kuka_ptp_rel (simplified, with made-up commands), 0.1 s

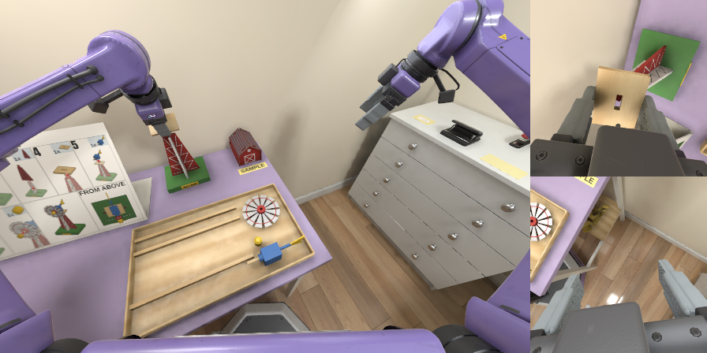R joints 127 53 75 75 88 110 107, 572 -288 267, 20 39 -90, 89 -46 0, 94. L joints 125 49 78 93 -59 -111 10, 594 284 238, 46 21 -86, -79 -35 -50, 55. Torso joints 580. Base. Camera 129 -2 515, 67 -2 -74, -3 -100 0

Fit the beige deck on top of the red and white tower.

L: PTP_REL {A1 -0.18, A2 0.14, A3 0.09, A4 0.05, A5 -0.24, A6 0.25, A7 -0.42}
L: GRIP(45.2)
